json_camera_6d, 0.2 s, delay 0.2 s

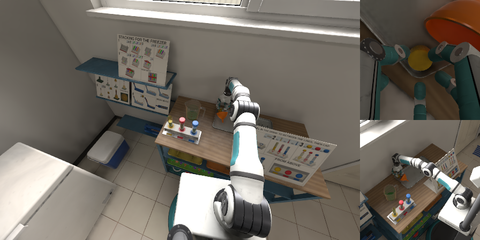R 369 -111 1049, 0 61 79, -95 -24 19, 48, tips 0 -35 146, 29 -9 146, 18 25 146, -18 25 147, -54 -18 147. Base. Camera 819, 0 -61 -79
{"arm": {"position": [0.369, -0.111, 1.049], "rotation": [-0.305, 0.752, -0.584, -0.952, -0.242, 0.186], "gripper": 0.048, "thumb": [0.000, -0.035, 0.146], "index": [0.029, -0.009, 0.146], "middle": [0.018, 0.025, 0.146], "ring": [-0.018, 0.025, 0.147], "little": [-0.054, -0.018, 0.147]}, "base": [0.000, 0.000, 0.000]}

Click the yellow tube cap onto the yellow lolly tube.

{"arm": {"position": [0.369, -0.100, 1.063], "rotation": [-0.305, 0.752, -0.584, -0.952, -0.242, 0.186], "gripper": 0.048, "thumb": [0.000, -0.035, 0.146], "index": [0.029, -0.009, 0.147], "middle": [0.018, 0.025, 0.146], "ring": [-0.018, 0.025, 0.147], "little": [-0.054, -0.018, 0.147]}, "base": [0.000, 0.000, 0.000]}
